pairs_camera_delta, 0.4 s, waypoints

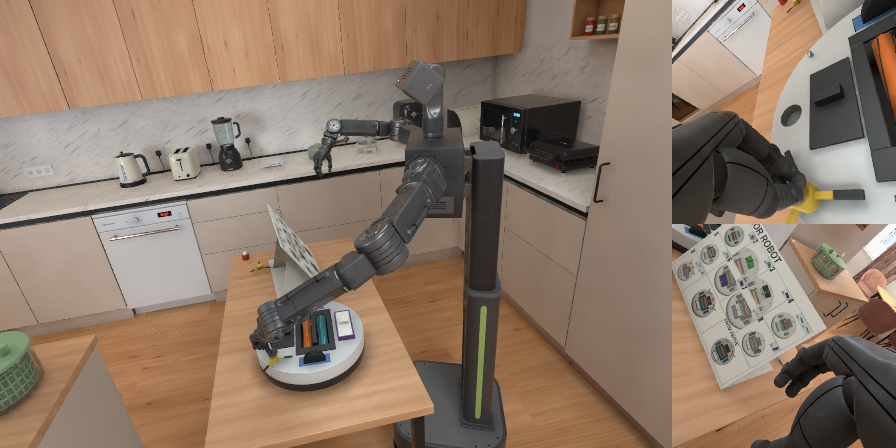R -50 -232 1729, 11 90 41, -69 36 -62, 45, tips 13 10 104, 20 68 105, 6 68 105, -8 34 56, -18 33 50. L -169 344 1041, 10 91 41, 60 27 -75, 0, tips 12 -35 105, 20 -42 105, 5 -42 105, -8 -35 51, -18 -34 47. Base. Camera 1661, -11 -91 -41

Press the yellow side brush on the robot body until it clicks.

R: position x=+1 y=+0 z=+1 rotation rx=-0.1 ry=+0.0 rz=+0.1 grip=+1 thumb thumb_x=+0 thumb_y=-1 thumb_z=+0 index index_x=+0 index_y=+0 index_z=+0 middle middle_x=+0 middle_y=+0 middle_z=+0 ring ring_x=+0 ring_y=+0 ring_z=+0 little little_x=+0 little_y=+0 little_z=-1 | L: position x=+2 y=+12 z=+5 thumb thumb_x=+4 thumb_y=-26 thumb_z=-14 index index_x=-4 index_y=+13 index_z=-7 middle middle_x=-1 middle_y=+12 middle_z=-8 ring ring_x=+0 ring_y=+0 ring_z=+0 little little_x=+0 little_y=+0 little_z=+0 | base forward=+0 left=+0 turn_left=+0.0
